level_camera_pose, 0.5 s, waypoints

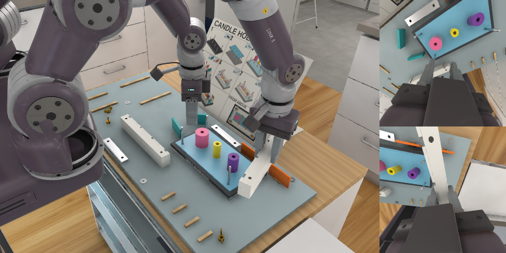R 176 522 584, 0 100 0, 84 0 -54, 27. L 5 528 744, 1 100 0, -4 0 -100, 40. Base. Camera 687, 0 61 80, 100 0 0
R544631396500600500584500446027 L501632436501600500496500400040 B500500500

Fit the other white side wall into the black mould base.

R536629415500600500600500499019 L478635444500600500443500418040
